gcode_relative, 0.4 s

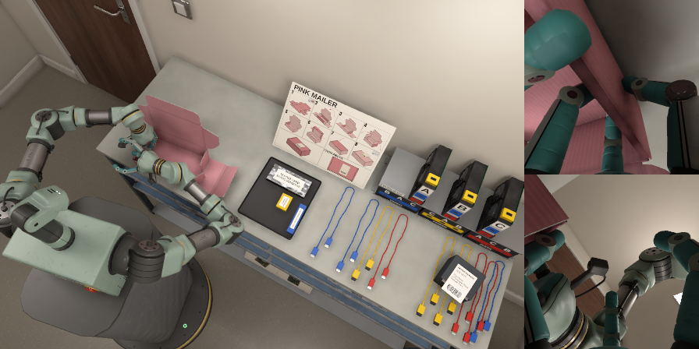R 423 112 139, 11 99 -12, -52 16 84, 104, tips 0 -64 146, 51 29 147, -50 29 147. L 524 81 31, 0 -4 -100, 6 100 -4, 4, tips 0 20 142, 5 1 145, -4 1 145. Base. Camera -84 -607 1492, 39 13 -91, 30 -95 0

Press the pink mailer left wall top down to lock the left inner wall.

T1 G91 G1 X0.1 Y-0.3 Z0.1 A0.0 B0.0 C0.0 S107.7
T1 M100 (thumb) 0.0 6.7 1.3
T2 G91 G1 X0.0 Y0.0 Z0.0 A0.0 B0.0 C0.0 S22.3
T2 M100 (index) 3.4 -0.1 0.7
T2 M100 (middle) -3.6 0.0 0.1
